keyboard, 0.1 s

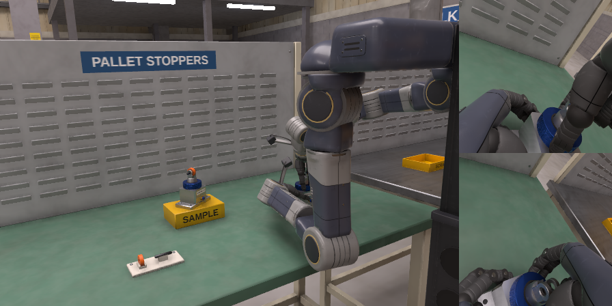R 242 382 1184, 0 100 0, 42 0 91, 50, tips 6 14 124, 25 79 125, 8 80 125, -11 43 56, -22 41 51. L 226 417 1174, 80 42 43, 47 -1 -88, 58, tips 14 -11 124, 24 -84 125, 6 -84 126, -10 -43 56, -22 -42 51. Base. Camera 455, -1 22 98, 100 4 0

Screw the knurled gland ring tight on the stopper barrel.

R> x15 thumb -4 -11 4 index 1 5 2 middle 0 5 2 L> x15 thumb -1 10 4 index 1 -7 2 middle 0 -5 2
